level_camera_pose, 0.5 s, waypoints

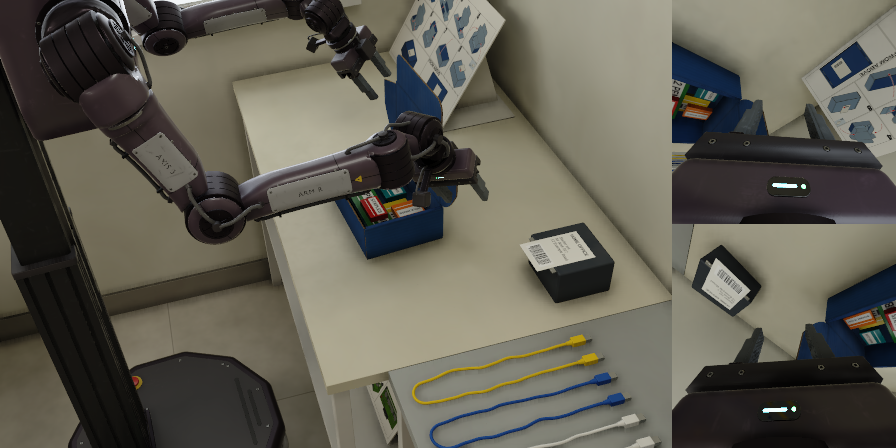R 164 921 1156, 43 86 29, -87 31 38, 60. L 23 922 1572, 51 86 2, 46 -30 83, 60. Base. Camera 1099, -5 64 76, 100 8 0
R541730539543586529413531538060 L506730643551586502546470583060 B500500500

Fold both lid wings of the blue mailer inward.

R536730551543586528414529542036 L510730628551586503543471586036
